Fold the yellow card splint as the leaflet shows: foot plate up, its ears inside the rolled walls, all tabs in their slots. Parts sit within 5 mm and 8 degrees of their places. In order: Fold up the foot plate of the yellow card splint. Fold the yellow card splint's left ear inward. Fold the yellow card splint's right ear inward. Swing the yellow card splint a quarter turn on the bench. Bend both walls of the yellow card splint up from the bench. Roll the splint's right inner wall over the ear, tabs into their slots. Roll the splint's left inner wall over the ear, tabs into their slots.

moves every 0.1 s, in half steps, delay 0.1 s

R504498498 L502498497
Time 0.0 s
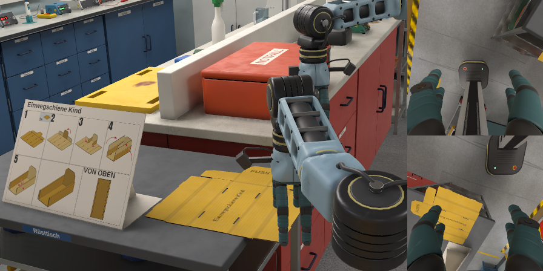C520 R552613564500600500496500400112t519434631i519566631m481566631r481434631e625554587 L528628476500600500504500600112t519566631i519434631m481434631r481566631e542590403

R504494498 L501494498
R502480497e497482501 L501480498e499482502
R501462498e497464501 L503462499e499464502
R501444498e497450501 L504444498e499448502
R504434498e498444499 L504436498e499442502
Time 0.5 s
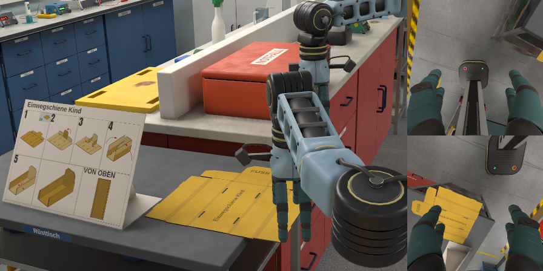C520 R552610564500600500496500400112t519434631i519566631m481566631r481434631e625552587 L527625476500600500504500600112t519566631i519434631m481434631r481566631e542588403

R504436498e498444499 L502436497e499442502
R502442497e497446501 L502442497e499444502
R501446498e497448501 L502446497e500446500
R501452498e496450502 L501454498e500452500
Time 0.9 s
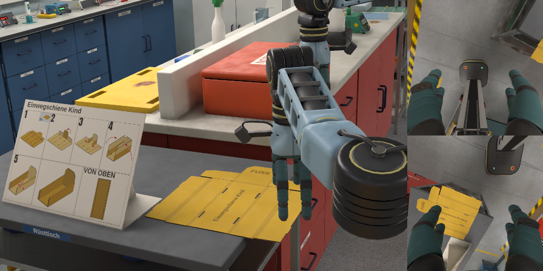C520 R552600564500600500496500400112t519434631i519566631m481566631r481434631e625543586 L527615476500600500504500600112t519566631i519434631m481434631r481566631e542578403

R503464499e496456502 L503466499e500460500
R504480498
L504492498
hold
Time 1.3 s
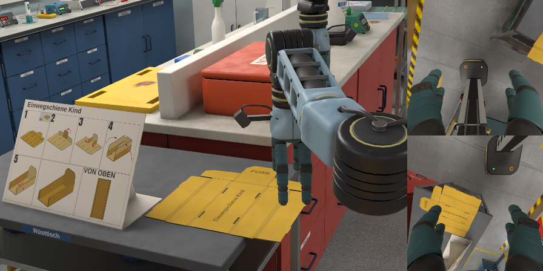C520 R552594564500600500496500400112t519434631i519566631m481566631r481434631e625535587 L528609476500600500504500600112t519566631i519434631m481434631r481566631e542571403

hold
hold
hold
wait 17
B503496497
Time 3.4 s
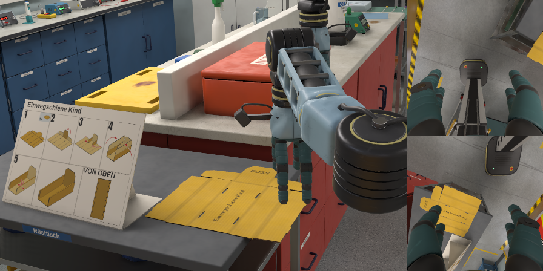C520 R552594564500600500496500400112t519434631i519566631m481566631r481434631e625535587 L528609476500600500504500600112t519566631i519434631m481434631r481566631e542571403

B509490492
B516482486
B522474480
B527467475
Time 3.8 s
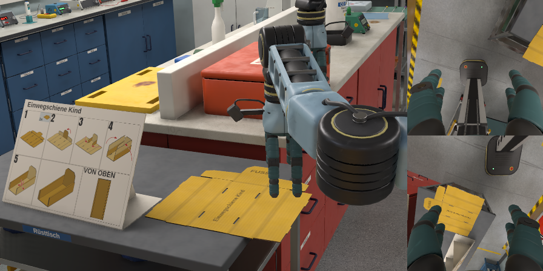C520 R551594571500600500493500400112t519434631i519566631m481566631r481434631e624535591 L524609484500600500507500600112t519566631i519434631m481434631r481566631e537571409

B531462471
B535457467
B539452463
B541449461
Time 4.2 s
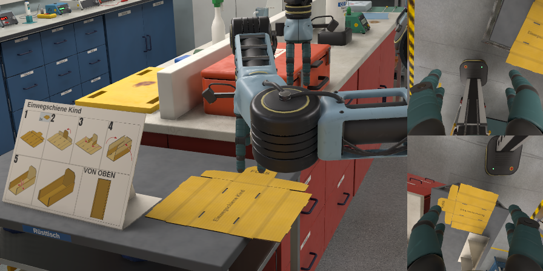C520 R548593596500600500484500401112t519434631i519566631m481566631r481434631e623535608 L513609512500600500516500599112t519566631i519434631m481434631r481566631e520571434

B542448460
B543447459
B543447459
B542448460
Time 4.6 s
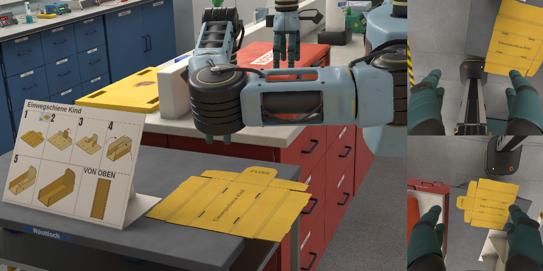C520 R546594630500600500472500404112t519434631i519566631m481566631r481434631e623535631 L501609551500600500528500596112t519566631i519434631m481434631r481566631e500571472

B539451463
B536455466
B533460469
B529466473
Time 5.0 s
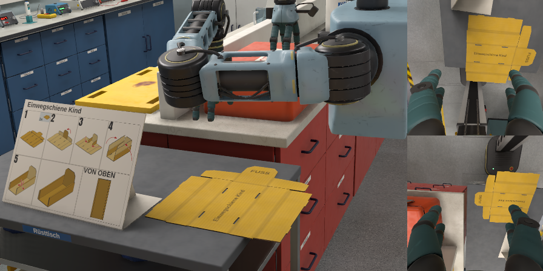C520 R549594660500600500462500408112t519434631i519566631m481566631r481434631e626535653 L496609587500600499538500592112t519566631i519434631m481434631r481566631e485571508

B523472478
B518479484
B512486489
hold
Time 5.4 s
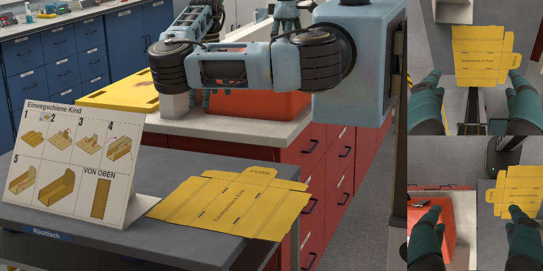C520 R553594676500600500456500410112t519434631i519566631m481566631r481434631e629535666 L495609606500600499544500590112t519566631i519434631m481434631r481566631e478571531

hold
hold
hold
hold
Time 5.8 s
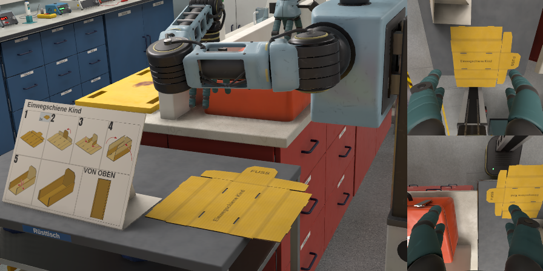C520 R553593676500600500456500410112t519434631i519566631m481566631r481434631e629535668 L495609606500600500544500590112t519566631i519434631m481434631r481566631e478571534

hold
hold
hold
hold
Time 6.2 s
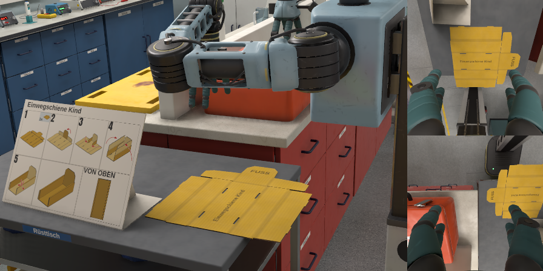C520 R553594677500600500456500410112t519434631i519566631m481566631r481434631e629535668 L495609607500600500544500590112t519566631i519434631m481434631r481566631e478571534

hold
hold
hold
R497514494t500503500i500497500m500497500r500503500 L498512496500492500500t500497500i500504500m500504500r500496500e499496495
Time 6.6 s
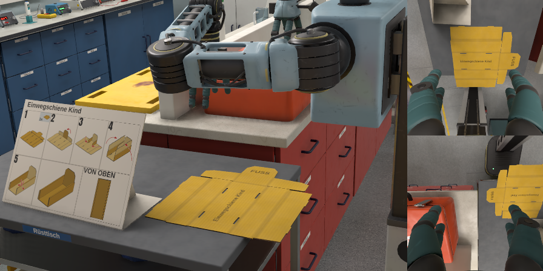C520 R553594677500600500456500410112t519434631i519566631m481566631r481434631e629535668 L495609607500600500544500590112t519566631i519434631m481434631r481566631e478571534

R491532488499500502500t500512500i500488500m500488500r500512500e488508512 L493526491500480500500t500491501i500508501m500508501r500492501e495492488
R481564477497500501500 L485552486500462500500t500490503i500515504m500515504r500485504e493502480
R472594469496500502500t500511500i500489500m500489500r500511500 L478576482500444500500t500497500i500503500m500503500r500497500
R465616465496500502500t500511499i500490499m500490499r500510499 L473598479500428500500t500498499i500502499m500502499r500498499
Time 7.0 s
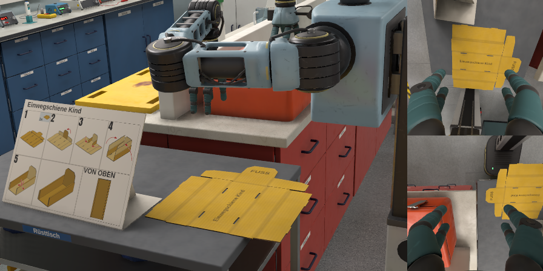C520 R551600675500600499456499410094t519445631i519556632m481556632r481444632e628536669 L493614606500600500532500595099t519558633i519443633m481443633r481557633e477570533

R460626462495500504500t500511497i500489499m500489499r500511499 L468610479500418500500t500500498
R459632459495500504500t500511491i500489494m500489494r500511494 L468618476502414501500t500498499i500501499m500501499r500499499
R460634458494500506500t500516484i500487487m500487487r500513487 L468620476502412501500t500498500i500502500m500502500r500498500
R461634460494500506500t500515484i500483483m500483483r500517483e425548544 L469622474502412501500t500485502i500523502m500523502r500477502
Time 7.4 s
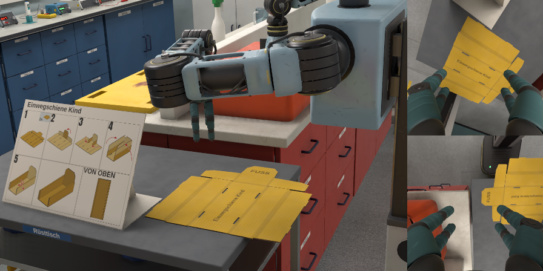C520 R544621670499600496456496410068t519459626i519543629m481543629r481457629e619543677 L488632603500600500488500599097t519557631i519443632m481443632r481557632e477577528

R461636460494500506500t500512487i500486485m500486485r500514485e405524535 L469622474500412500500t500498500i500502500m500502500r500498500
R459636459494500506500t500506494i500490489m500490489r500510489 L468622476500412500500t500489501i500517501m500517501r500483501
R458636457494498506500t500503497i500497495m500497495r500503495 L466620475500412500500t500506499i500491498m500491498r500509498
R458632457492498505500t500502498i500498497m500498497r500502497 L468614476501416503500t500505499
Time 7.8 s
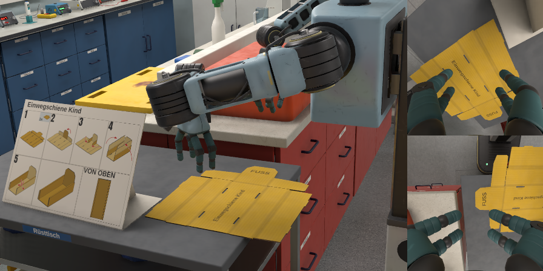C520 R538643664497600493456493411038t519473611i519527612m481527612r481473612e605548683 L483652600501600500442501581077t519548632i519455633m481455633r481545633e478586524

R462624459492498505500t500500499i500500499m500500499r500500499e370528500 L471604478501424503500
R468602465494500506500t500505498i500492497m500492497r500508497e388524492 L480584483502438501500
R477576472t500501500i500498499m500498499r500502499e411520489 L487560487502456501500
R487544483t500505497i500492496m500492496r500508496 L492534490502474501500e509522496
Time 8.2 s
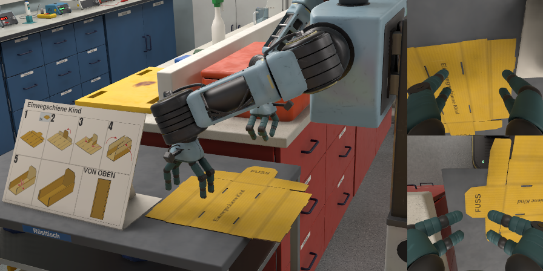C520 R532662658496599490456489411032t519476609i519524610m481524610r481476610e584551683 L478669597500600500414500551092t519554631i519446631m481446631r481554631e480594523

R494520490t500498501i500502500m500502500r500498500
Rt500498500
Rt500497501
hold
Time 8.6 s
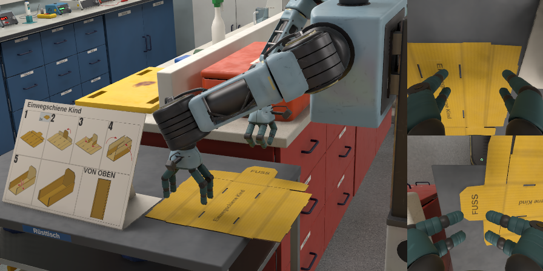C520 R530666657495599489456488411032t519476609i519524609m481524609r481476609e578553683 L477672596500600500410500544093t519554631i519446631m481446631r481554631e481597522

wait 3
R502496497 L502498497
hold
L502498497
hold
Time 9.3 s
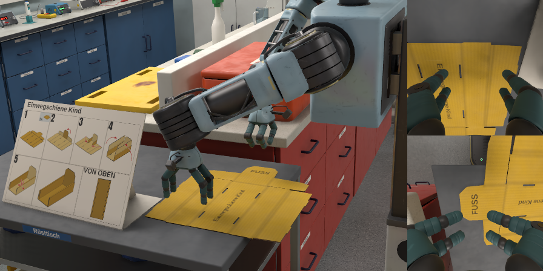C520 R530666657495599489456488411034t519475609i519525610m481525610r481475610e578553683 L477672596500600500410500544093t519554631i519446631m481446631r481554631e481597522

hold
R502498501
R506492510502502501500
R512482530504504500500
R522468553509508501500
R532456572512514500500
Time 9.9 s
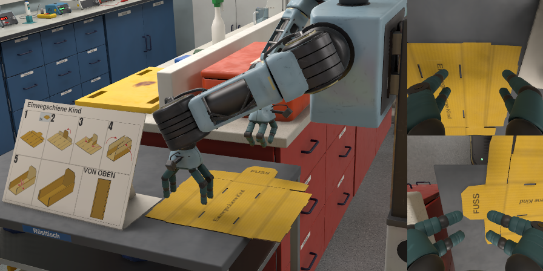C520 R531665658494599490456489411034t519475609i519525610m481525610r481475610e580552683 L477672596500600500410500544093t519554631i519446631m481446631r481554631e481597522

R542448578514518499500e595488508
R550444573512518500500e615502505
R553446557506518501500e625522502
R547452530499516502500e625544497
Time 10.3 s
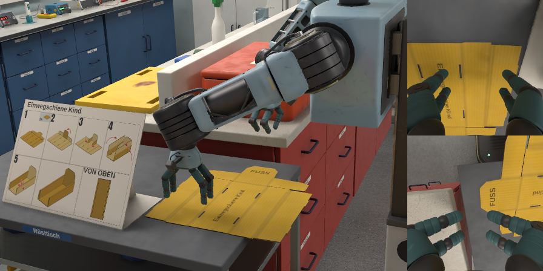C520 R537658671493600497448494415034t519475609i519525610m481525610r481475610e595550684 L477672596500600500410500544093t519554631i519446631m481446631r481554631e481597522

R533460499492510505500e613568493
R513468466486502508500e597592490
R491472437482492510500e569610490
R471472415481482512500e541622489 Le501500503
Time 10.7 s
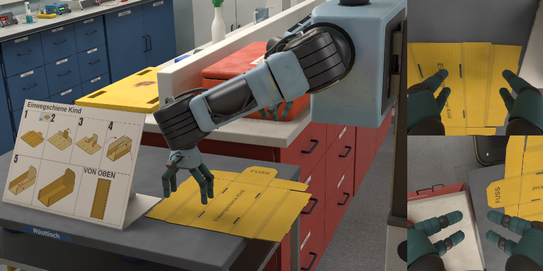C520 R542651674490599495443490419034t519475609i519525610m481525610r481475610e615559683 L477671596500600500410500544093t519554631i519446631m481446631r481554631e481597522

R456468402482474515500e515624490
R446462399484468516500e489618491
R445460400488466516500e470604492
R450460412492468514500e464584495
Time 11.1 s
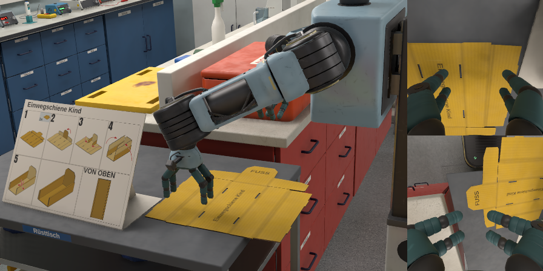C520 R536646660484597483454478414034t519475609i519525610m481525610r481475610e619577682 L477671596500600500410500544093t519554631i519446631m481446631r481554631e481597522

R458466429495472513500e461562495
R471476450497480510500e469540498 L502498497
R485484470
hold
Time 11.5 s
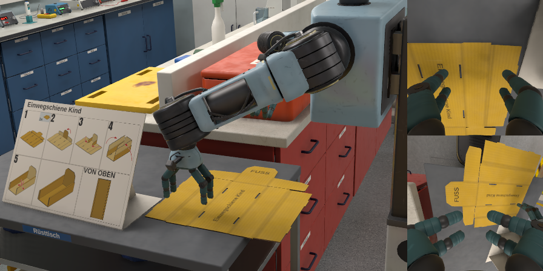C520 R529640647481595477470472409034t519475609i519525610m481525610r481475610e613589681 L477672596500600500410500544093t519554631i519446631m481446631r481554631e481597522

hold
hold
R501516503502502497500
R501536510504504493500
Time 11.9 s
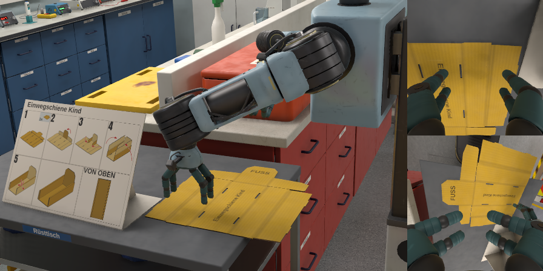C520 R528640646480595476472471409034t519475609i519525610m481525610r481475610e613590681 L477671596500600500410500544093t519554631i519446631m481446631r481554631e481597522

R502568520506506490500
R504592528508510486500 L501502498
R506608534512512484500 L500514496
R505616535513512482500 L499530495500498500500
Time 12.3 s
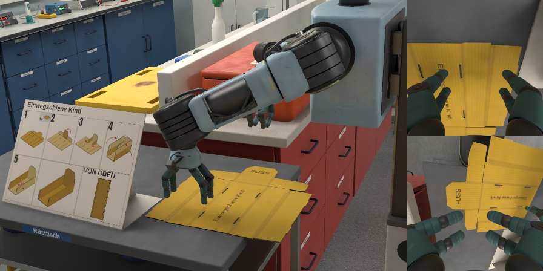C520 R528651650485597479467475409034t519475609i519525610m481525610r481475610e611594680 L477672596500600500410500544093t519554631i519446631m481446631r481554631e481597522

R506618536515512483500 L500540493
R507620535514510485500 L500546493
R509612531511508490500 L501546494
R509600524 L500542496
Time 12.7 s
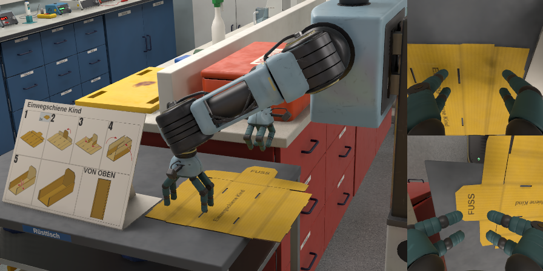C520 R529670656493599486459485410034t519475609i519525610m481525610r481475610e608602676 L477678595500600500410500543093t519554631i519446631m481446631r481554631e482599522

R509576517504504498500 L503536499
R507552509 L503526502
R504528505 L503518502
L503518502
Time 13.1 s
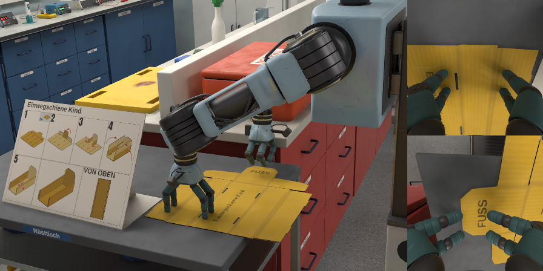C520 R530682659495599488457487411034t519475609i519525610m481525610r481475610e606607674 L477682595500600500410500543093t519554631i519445631m481446631r481554631e484601524

hold
R499502502 L503518502
hold
hold
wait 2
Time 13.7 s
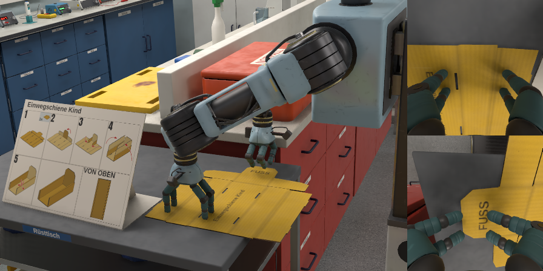C520 R530683659495599489457487411034t519475609i519525610m481525610r481475610e606608673 L477682595500600500410500543093t519554631i519445631m481445631r481554631e484601524

R498500503
hold
hold
Lt499501500i500501501
Lm500501501
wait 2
R506500506
R511502509
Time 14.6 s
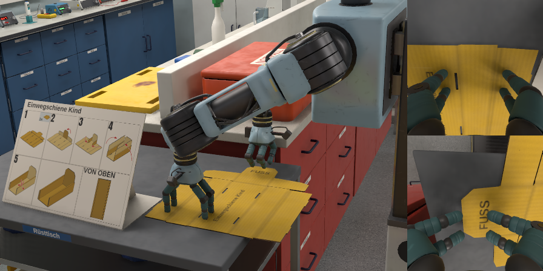C520 R530683659495599489457487411034t519475609i519525610m481525610r481475610e606608673 L477682595500600500410500543093t518554631i519445631m481445631r481554631e484601524

R509516508
R504528500
R499528495
R494518490
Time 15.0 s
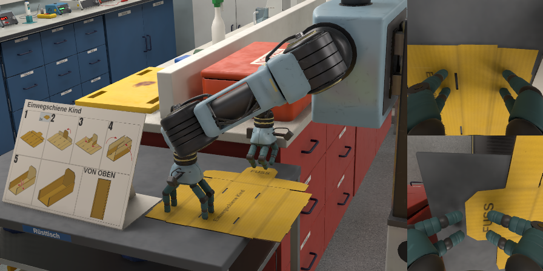C520 R532685660495599488457487411034t519475609i519525610m481525610r481475610e607608673 L477682595500600500410500543093t518555631i519445631m481445631r481554631e484601524

R492508486
R491506483
R491504483 Li500502500
R493502484t500499501
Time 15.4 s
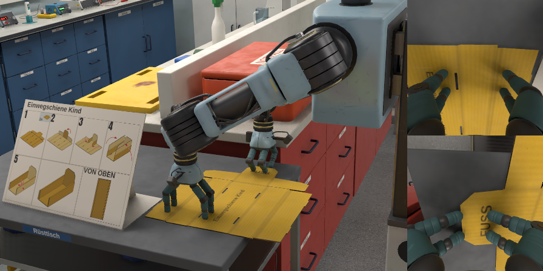C520 R531687659495599489457488410033t519475609i519525610m481525610r481475609e606609672 L477682595500600500410500543093t518555631i519445631m481445631r481555631e484601524

R493494484
R493486484498498499500
R493474484 Lt500499501
R491464483t500503499i500497499m500497499r500504498
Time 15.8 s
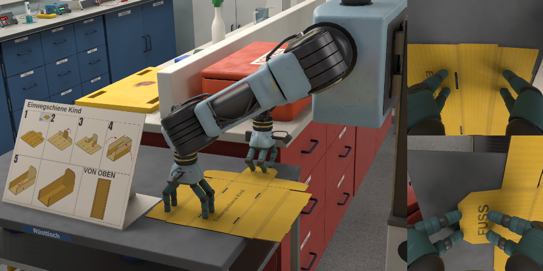C520 R530686658495599489457488410035t519473611i519525610m481525610r481473611e605610672 L477682596500600500410500543094t518555631i519445631m481445631r481555631e484601524

R490454478t500508496i500491496m500491496r500511494 Lm500502501r500499501
R487448474t500513492i500485491m500485491r500518489 Lm500503501
R483442467t500516490i500483489m500483489r500522485
R478438462t500511494i500491495m500491495r500518490 Li500503501r500498501
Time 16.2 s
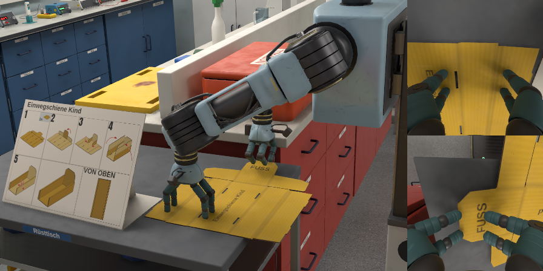C520 R530680657495599489457488410027t519475610i519518607m481518607r481474610e606608673 L477682596500600500410500543094t519556631i519446631m481444631r481556631e484601524

R475438455496498502500i500498501m500498501r500511495 Lt499494501i500509502m500510502r500490502
R474440450495498501500t500501499i500505504m500505504r500504499 Lt499488502i500518502m500519502r500481502
R472444442491498504500t500499501i500508506m500508506r500500501 Lt500482501i500527501m500528501r500472501
R469448435488498505500 Li500525501m500526501
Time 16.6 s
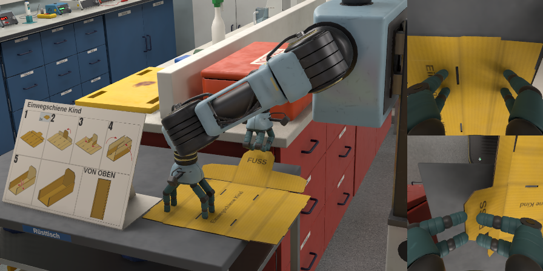C520 R528669652494599489457487411012t519482607i519510603m481510603r481482606e604607674 L477682596500600500410500543093t519555631i519447631m481445631r481555631e484601524

R465454430484498507500r500500501 Lt500490501i500516501m500517501r500483501
R463462425482500508500t500500501i500503501m500503501 Lt500499500i500505500m500505500r500495500
R462474422475500511500t500497502i500507502m500507502r500497502 Lt500504500i500499500m500499500r500501500
R462486419472500512500t500496502 Lt500498499i500507498m500505499r500496499
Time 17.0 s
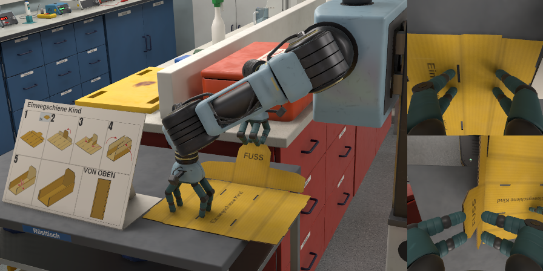C520 R523660642491598482458480411021t519480607i519517607m481517607r481480607e600608673 L478681596500600500410500543069t519543632i519458632m481458632r481541633e484601524

R462500419471500513500 Li500505497m500504499r500497499
R463514420474500513500r500497502 Lt500499500i500504497m500502500r500498499
R466530424478500510500i500502500m500502500 Li500502498m500502500r500500499
R468542428482500508500 Lt500501500i500499499m500501501
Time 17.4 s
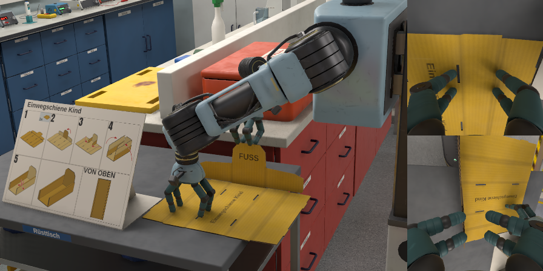C520 R517655630486594469460466415026t519480607i519522609m481522609r481480607e596612671 L478682596500600501410499543065t519543631i519462630m481457631r481541632e484601524

R471554432487500506500 Lt499500500i500499498m500502500r500500499
R473562435t500490504i500502501m500502501r500495503 Lt500510500i500486503m500490501r500511500
R476566442t500486504
R474550445t500492502 Li500488503r500512501
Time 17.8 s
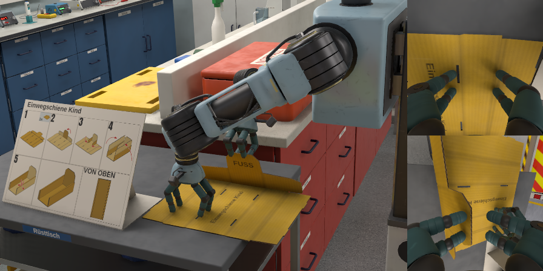C520 R512662619484591463461459417029t519478609i519524609m481524609r481477609e592618665 L478682596500600501410499543067t518543631i519460629m481457630r481541631e484602524

R476548454t500498500
R482542464t500501500 Lt500502500
R494514487t500501499 Lt500502500i500492500m500496500r500515500
R504484509 Li500490500r500517499
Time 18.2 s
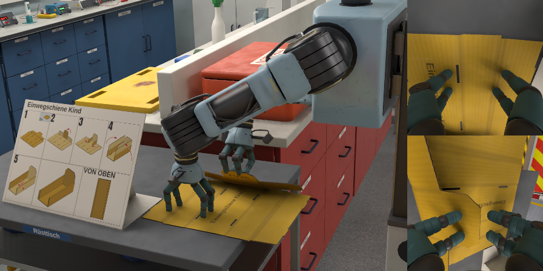C520 R509669612482591462461458418035t519474610i519525610m481525610r481476609e589622660 L478682596500600501410500543084t519553631i519453632m481449632r481541632e484601524

R514458531503500499500 Li500488499r500520498
R524444554506500497500r500499502 Li500487498r500522497
R532440572513500494500r500499501 Li500486498r500525496
R537446582517500491500 Li500489498r500527496
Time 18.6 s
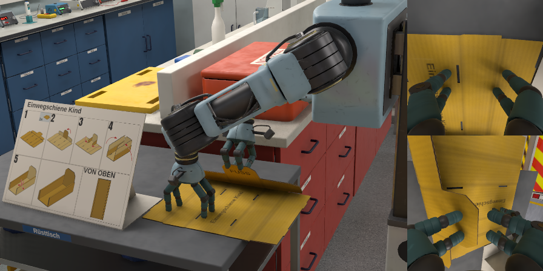C520 R511665615482591463461459417034t519475609i519525610m481525610r481475610e591620663 L478682596500600501410499543090t519554631i519449631m481446632r481542632e484601524

R538456585521500489500 Li500496500r500528495
R536464581522500487500 Li500503501m500497499r500529494
R529464568522500487500r500501499 Li500506501r500531493
R520464553518500490500 Lr500532492
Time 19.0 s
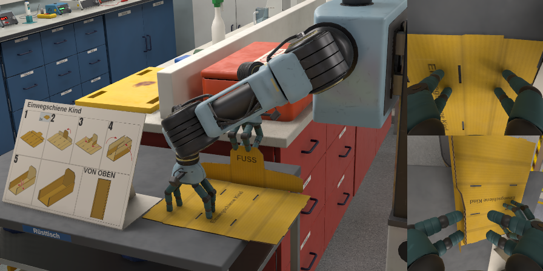C520 R517657628486595473460469414034t519475609i519525610m481525610r481474610e595613670 L478682596500600502410499544098t519554631i519440630m481448631r481545632e484602523

R513472533514500492500 Li500505500m500498500r500498500
R507484516508500495500 Li500506501r500486504
R501492505 Lt500502500r500483505
Li500505501m500499501r500489503
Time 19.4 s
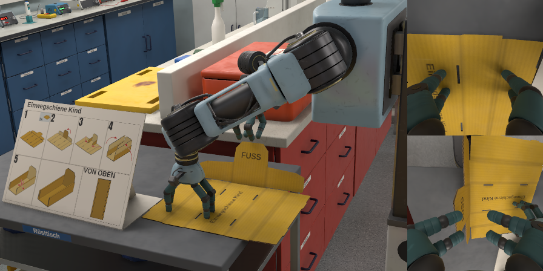C520 R520652636491598481458478412034t519475609i519525610m481525610r481475609e595610673 L478682596499600501410499543094t519553631i519443630m481445630r481566628e484602524

R498500499 Lt500503500i500506501
hold
Li500506501m500499501
Lr500498500
R498502496 Li500505502
Lt500504500r500498500
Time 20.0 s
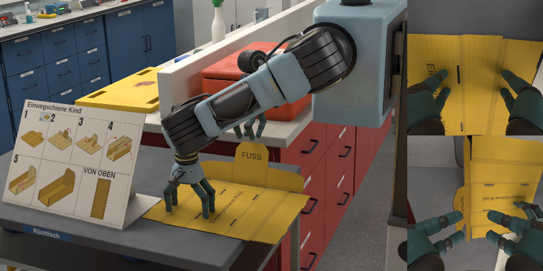C520 R520652636491598481458479412034t519475609i519525610m481525610r481475609e595610673 L478682596500600500410500543091t518553631i519446631m481445631r481555631e484602524

R498502496
Li500503501
hold
Lm500499500r500500501
Lr500501500
R485502505503502499500
R461506519504504500500
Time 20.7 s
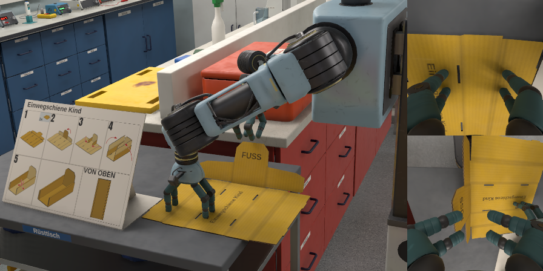C520 R520652636491598481458479412034t519475609i519525610m481525610r481475609e595610672 L478682596500600500410500543092t518555631i519446631m481445631r481554631e484601525

R428514536510508499500 Li500502501
R396520555513510498500
R375522566516514500500 Lr500499500
R365524571518514501500
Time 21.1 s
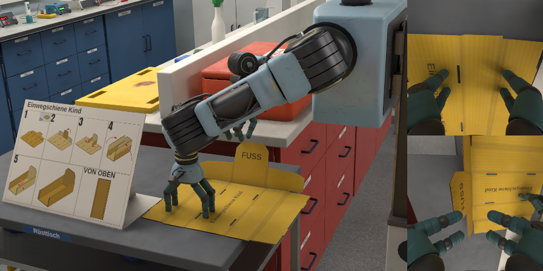C520 R511654641491598485455483412034t519475609i519525610m481525610r481475609e587612671 L478682596500600500410500543092t518555631i519446631m481446631r481555631e484602525

R372540568518514501500 Lt501503499
R389564562515510502500
R418594549 Li500502500
R446618533508504502500 Lt500501500
